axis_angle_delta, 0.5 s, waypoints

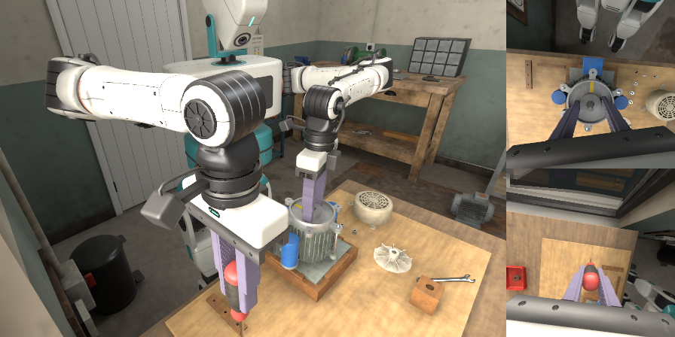R 580 -302 260, 0 0 -100, -98 -17 0, 28. L 437 -6 179, 0 0 -100, -40 92 0, 53. Base. Camera 806 -425 597, -72 49 -49, 57 82 -2

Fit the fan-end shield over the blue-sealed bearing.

right position: 0.0 0.0 0.0; gripper: 0.0
left position: 0.0 0.0 1.4; rotation: -0.98 -0.17 0.02 0.1; gripper: 6.2
base: 0.0 0.0 0.0
